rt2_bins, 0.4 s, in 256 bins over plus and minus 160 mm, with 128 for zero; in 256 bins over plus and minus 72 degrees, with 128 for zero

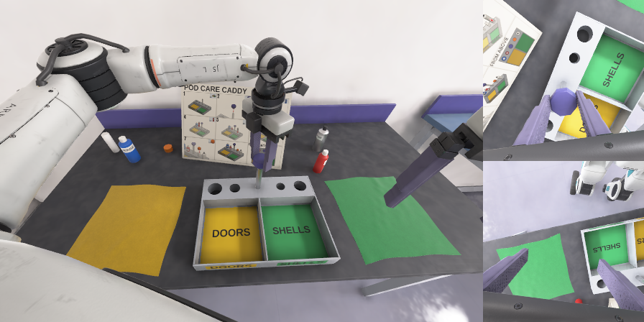R 380 -240 278, 0 0 -100, 0 100 0, 128. L 495 79 178, 0 0 -100, -62 -78 0, 46. Base. Head 18 46. Camera 147 25 537, 66 21 -72, 31 -95 0

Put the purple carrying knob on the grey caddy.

0 128 128 128 128 128 128 0 128 128 129 128 128 44 183 128 128 128 128 128
